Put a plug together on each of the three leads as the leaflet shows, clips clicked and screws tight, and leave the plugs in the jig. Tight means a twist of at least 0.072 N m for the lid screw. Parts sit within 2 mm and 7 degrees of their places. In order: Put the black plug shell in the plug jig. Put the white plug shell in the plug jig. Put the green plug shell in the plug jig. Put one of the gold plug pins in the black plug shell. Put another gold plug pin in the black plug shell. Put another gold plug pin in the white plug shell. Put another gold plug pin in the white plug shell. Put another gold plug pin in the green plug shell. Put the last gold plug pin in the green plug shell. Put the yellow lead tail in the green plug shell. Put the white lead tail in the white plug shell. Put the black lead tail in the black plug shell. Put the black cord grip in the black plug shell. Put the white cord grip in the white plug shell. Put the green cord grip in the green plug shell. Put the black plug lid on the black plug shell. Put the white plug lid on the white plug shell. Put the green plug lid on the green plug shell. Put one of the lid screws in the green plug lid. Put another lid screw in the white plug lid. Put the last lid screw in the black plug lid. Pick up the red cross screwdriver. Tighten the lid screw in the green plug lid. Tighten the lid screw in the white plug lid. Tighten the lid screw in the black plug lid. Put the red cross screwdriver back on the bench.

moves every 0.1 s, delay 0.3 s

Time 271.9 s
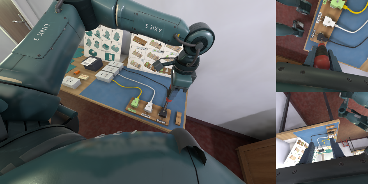C549 R622561295439575526460500408045e631541212 L535576314497600502534499594032e464507330 E523549

L500502500500556500500
L500502500500556500500
L500502500500556500500
L500502500500556500500e497509503
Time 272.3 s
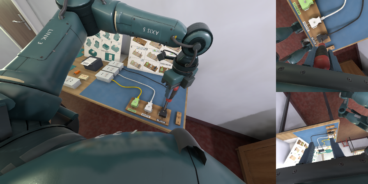C549 R622561295439575526460500408045e631541212 L535576314499600503592500540032e463511331 E523549

L500502501500557500500
L500502501500557500500
L500502501500552500500
L500502500500532500500
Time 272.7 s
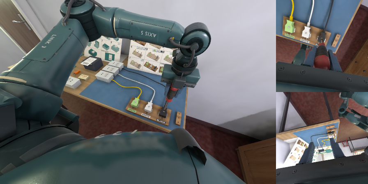C549 R622561295439575526460500408045e631541212 L535576314501600503591500459032e462516333 E523549

L500502500500512500500
hold
hold
L500501501499494501500
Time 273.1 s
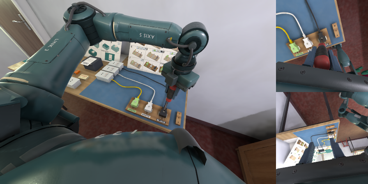C549 R622561295439575526460500408045e631541212 L535576314503600502553500415032e461519334 E523549

L501500502499488501500
L501498501499481501500e503493498
L500497501499474500500
L499497500500461500500
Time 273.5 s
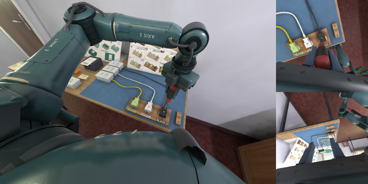C549 R622561295439575526460500408045e631541212 L535576314502600501557500418032e461519334 E523549

L499499500500449500500
L500500500500445500500
L499500500500443500500e501488496
L499499500500443500500
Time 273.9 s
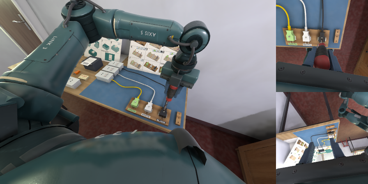C549 R622561295439575526460500408045e631541212 L535575314501600501588500453032e461517333 E523549

L499499499500443500500
L500500499499443500500
L500500500499443500500e501487495
L500499500500443500500
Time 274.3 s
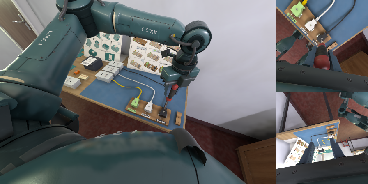C549 R622561295439575526460500408045e631541212 L534575314500600502594500533032e462513332 E523549

L500499499500443500500
L500500499500443500500
L500500499500443500500
L500500500500442500500e502485492
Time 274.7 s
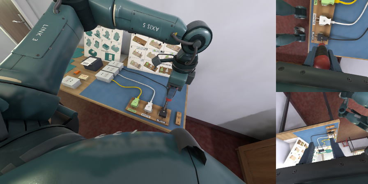C549 R622561295439575526460500408045e631541212 L534575314499600501538500592032e462508330 E523549

L500500499499443500500
L500499500499443500500
L501499500500443500500
L501499500500443500500e504483489
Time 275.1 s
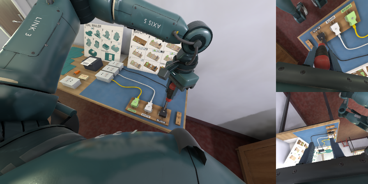C549 R622561295439575526460500408045e631541212 L534576314499600500457500590032e463503328 E523549

L501500499500443501500
L500500500499443501500
L501500500499443500500
L501502501500443500500
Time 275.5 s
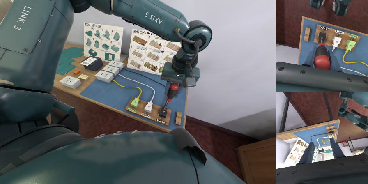C549 R622561295439575526460500408045e631541212 L534576314500600499404500528032e464497324 E523549

L500504500500447500500
L500503500500467500500
L500501500500492500500
L500501500500521500500
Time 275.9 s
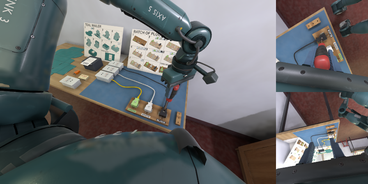C549 R622561295439575526460500408045e631541212 L535576314501600499415500447032e466490319 E523549

L499502500500543500500
L499502500500553500500
L499502500500556500500e496515512
L499502500500557500500
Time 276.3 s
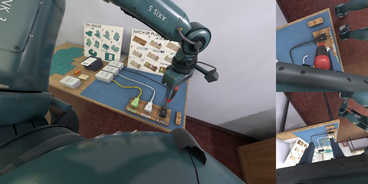C549 R622561295439575526460500408045e631541212 L535576314501600499414500450032e466489318 E523549

L499502500500557500500
L499502500500557500500
L499502501500557500500
L499502501500556500500
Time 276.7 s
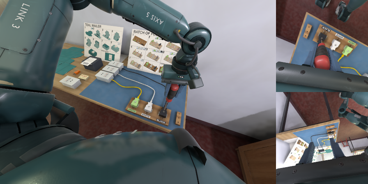C549 R622561295439575526460500408045e631541212 L535576314499600499404500527032e465495323 E523549

L499502501500556500500e498512507
L499502501500556500500
L499502501500556500500
L499502501500556500500
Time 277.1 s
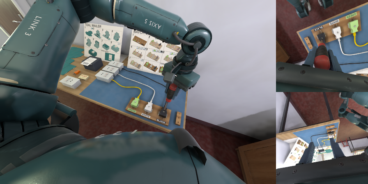C549 R622561295439575526460500408045e631541212 L534576314498600500455500589032e464502327 E523549

L500502501500556500500
L500502501500556500500e499510504
L500502501500557500500
L500502501500556500500
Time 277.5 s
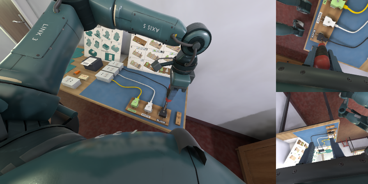C549 R622561295439575526460500408045e631541212 L534576314499600501534500594032e463507330 E523549

L500502501500556500500
L500502501500556500500
L500502500500557500500e499509503
L501502500500557500500
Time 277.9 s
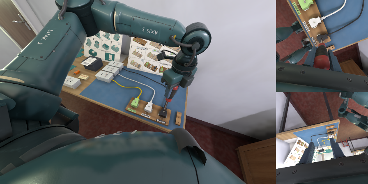C549 R622561295439575526460500408045e631541212 L535576314499600502592500540032e462512332 E523549

L501502500500556500500
L501502500500556500500
L500502500500553500500
L500502500500534500500
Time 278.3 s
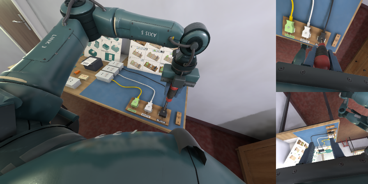C549 R622561295439575526460500408045e631541212 L535576314501600502592500460032e462516333 E523549

L500502500500514500500
hold
hold
L500501500500495500500
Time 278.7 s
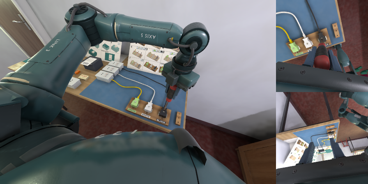C549 R622561295439575526460500408045e631541212 L535576314501600501553500415032e462520334 E523549

L500499500500488500500e499495499
L500498500500481500500
L499497500500474500500
L499498500500461500500
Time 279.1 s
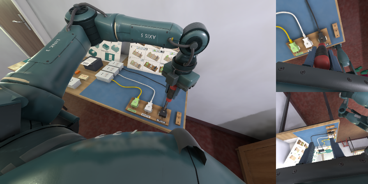C549 R622561295439575526460500408045e631541212 L535576314501600501557500418032e462520334 E523549

L499499501500450500500e500490497
L499499500499445500500
L499499500499443500500
L499500500500444500500
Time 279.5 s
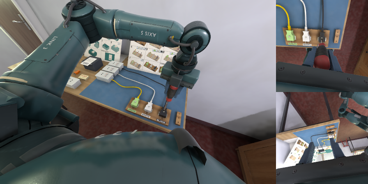C549 R622561295439575526460500408045e631541212 L535576314501600502588500453032e462517333 E523549

L500500500500443500500e501487496
L500499499500444500500
L499499500500444500500
L499500500500443500500
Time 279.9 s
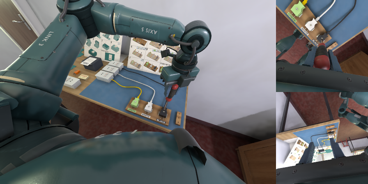C549 R622561295439575526460500408045e631541212 L534576314500600501594500534032e462513332 E523549

L500500499499443500500e502487494
L501500499499443500500
L500500499500443500500
L500500499500443500500
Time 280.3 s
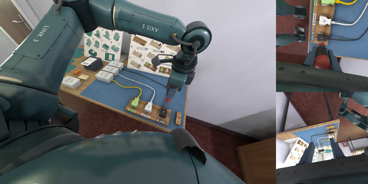C549 R622561295439575526460500408045e631541212 L534576314499600501538500593032e462509330 E523549

L500500499500443500500e502485492
L501499500500443501500
L501499500500443500500
L501500500500444500500
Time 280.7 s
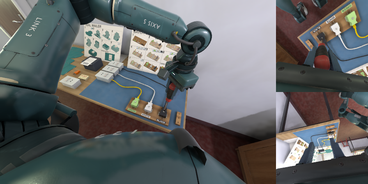C549 R622561295439575526460500408045e631541212 L534576314499600500457500590032e463503328 E523549

L500500500499443500500e503484489
L501499500499442500500
L501499500500444500500
L501502500500444500500
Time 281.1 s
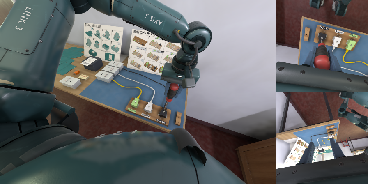C549 R622561295439575526460500408045e631541212 L534576314499600499404500528032e464497324 E523549

L500504500499447500500
L500503500499466500500
L500501500500491500500
L500502500500521500500
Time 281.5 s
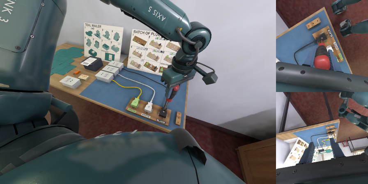C549 R622561295439575526460500408045e631541212 L535576314501600499415500448032e466490319 E523549

L499502500500544500500
L499502500500554500500
L499502500500556500500
L499502500501557500500e497515511
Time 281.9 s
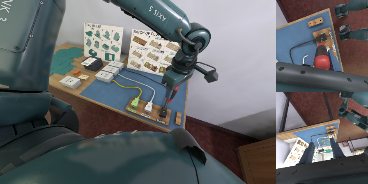C549 R622561295439575526460500408045e631541212 L535577314501600499414500449032e467489318 E523549

L499502500500557500500
L499502501500556500500
L499502501500557500500
L499502501500556500500
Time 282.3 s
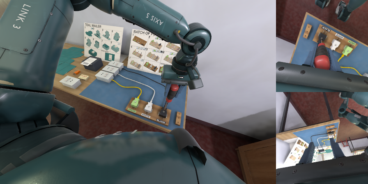C549 R622561295439575526460500408045e631541212 L535577314500600499404500527032e465496323 E523549

L499502501500557500500e498513507
L499502501500557500500
L499502501500556500500
L499502501500556500500
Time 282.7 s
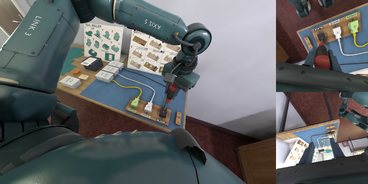C549 R622561295439575526460500408045e631541212 L534577314498600500454500589032e464502327 E523549

L500502501500556500500
L500502501500557500500e498509504
L500501501500557500500
L500502501500556500500
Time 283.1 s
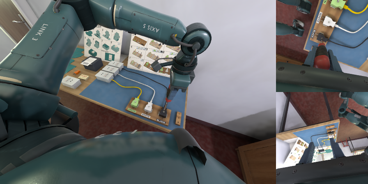C549 R622561295439575526460500408045e631541212 L534577314499600501533499594032e463507330 E523549

L500502501500556500500
L500502501500556500500
L501502500500556500500
L501502500500557500500e499509503
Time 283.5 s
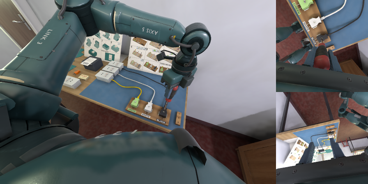C549 R622561295439575526460500408045e631541212 L534576314500600502592500539032e462511332 E523549

L501502500500557500500
L501502500500556500500
L501502500500552500500
L500502500500533500500
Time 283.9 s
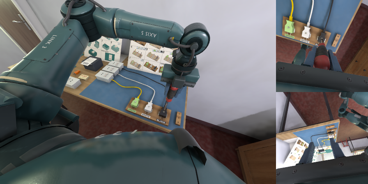C549 R622561295439575526460500408045e631541212 L535577314501600502591500460032e462516333 E523549

L500502500500513500500
hold
L500502500500501500500
L500502500500500500500
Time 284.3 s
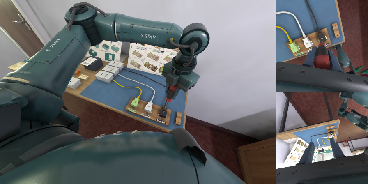C549 R622561295439575526460500408045e631541212 L535577314501600501553500416032e462520334 E523549

L500501500500495500500
L499499500500490500500
L499498500500492500500
L500496500500495500500
L500497500500488500500
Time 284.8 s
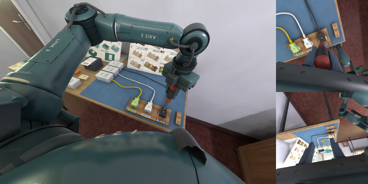C549 R622561295439575526460500408045e631541212 L535577314501600501555500416032e462520334 E523549

L500499500500477500500e500492498
L499500500500463500500
L499500500500450500500
L499500500499444500500
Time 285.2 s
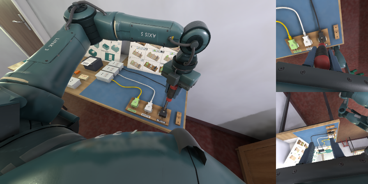C549 R622561295439575526460500408045e631541212 L535576314501600502566500425032e462519334 E523549

L499500500499443500500e499490497
L499500500500444500500
L500500500500443500500
L500499500500443500500e501488496
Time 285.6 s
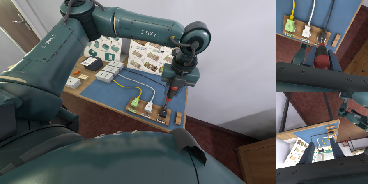C549 R622561295439575526460500408045e631541212 L535576314500600502598500482032e462515333 E523549

L500499500500443500500
L500500499500444500500
L500500499500443500500e501488494
L500500500500443500500
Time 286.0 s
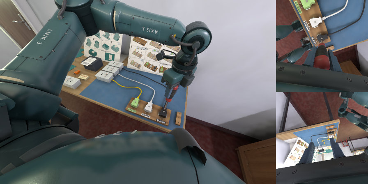C549 R622561295439575526460500408045e631541212 L534576314499600502579500561032e462511331 E523549

L500499500500443500500
L500499499499443500500e501486493
L500500499499443500500
L500500500500443500500
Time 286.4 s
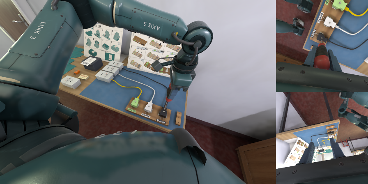C549 R622561295439575526460500408045e631541212 L534576314498600501508499600032e463505329 E523549

L501500500500444500500
L501499500500444500500
L501499500500443500500e504483488
L500500500499443500500
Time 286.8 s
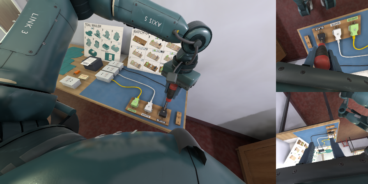C549 R622561295439575526460500408045e631541212 L534576314499600499430500572032e463500326 E523549

L500500500499444500500
L500502500499443501500
L501504500500447501500
L501503500500466500500
